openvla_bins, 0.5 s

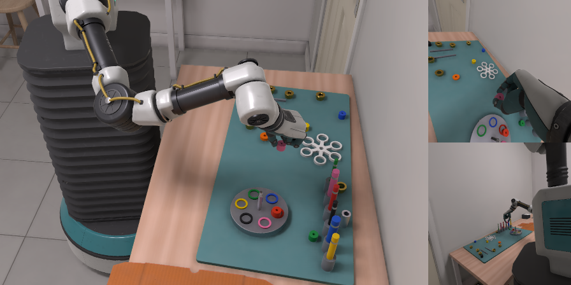R 158 -3 1150, -8 58 81, 92 -27 28, 3, tips 16 36 124, 15 64 125, 7 44 64, -10 42 58, -22 41 53. Base. Camera 970, 0 -72 -69

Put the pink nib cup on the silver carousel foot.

100 210 99 128 142 141 0 128 128 128 128 128 128 128 128 128 128 128 128 128 128 128 128 128 128
